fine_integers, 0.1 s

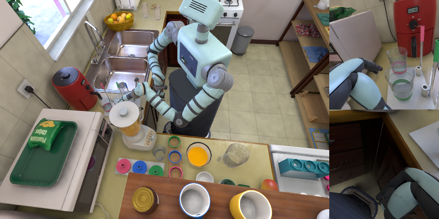R 222 -58 929, -47 30 -83, 87 0 -50, 0, tips 17 37 68, 15 40 104, 6 36 63. L 470 -99 1069, 4 -50 -86, -100 -7 -1, 81, tips 12 18 99, 17 -94 102, 3 -98 101. Base. Camera 507 640 2026, -20 -48 -85, -89 45 -5
22157,-5822,92893,-18872,-17328,2027,0,1742,3702,6772,1490,3973,10413,555,3617,6297,46996,-9915,106882,20002,-18657,5501,8060,1249,1827,9894,1714,-9410,10206,321,-9767,10050,0,0,0

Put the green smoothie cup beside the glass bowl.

22177,-5797,92901,-18868,-17326,2030,59,1736,3713,6778,1484,3926,10490,558,3615,6287,50469,-11288,107225,20980,-17427,6012,8016,1251,1846,9885,1737,-9765,9984,324,-9769,10046,-12,-3,-4
